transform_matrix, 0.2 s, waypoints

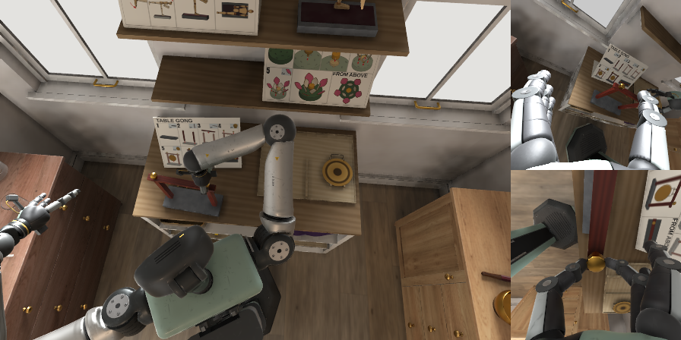R 433 -110 323, 2 -1 -100, 91 -41 2, 22, tips 0 -21 144, 23 77 145, 0 19 146, -23 78 145. L 522 364 505, 64 -51 -58, -31 -86 42, 126, tips 0 76 145, 23 -74 147, 0 -74 147, -23 -74 147. Base. Camera -46 -120 1479, 36 -16 -92, -42 -91 0
right matrix: 0.412 0.911 0.016 0.433 0.911 -0.412 -0.008 -0.110 0.000 0.018 -1.000 0.323; gripper: 0.022; thumb: 0.000 -0.021 0.144; index: 0.023 0.077 0.145; middle: 0.000 0.019 0.146; ring: -0.023 0.078 0.145
left matrix: 0.707 -0.309 0.636 0.522 0.086 -0.855 -0.511 0.364 0.702 0.416 -0.578 0.505; gripper: 0.126; thumb: 0.000 0.076 0.145; index: 0.023 -0.074 0.147; middle: 0.000 -0.074 0.147; ring: -0.023 -0.074 0.147
base: 0.000 0.000 0.000

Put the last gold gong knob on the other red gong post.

right matrix: 0.412 0.911 0.017 0.433 0.911 -0.412 -0.008 -0.110 -0.001 0.019 -1.000 0.320; gripper: 0.007; thumb: 0.000 -0.005 0.138; middle: 0.000 -0.002 0.137
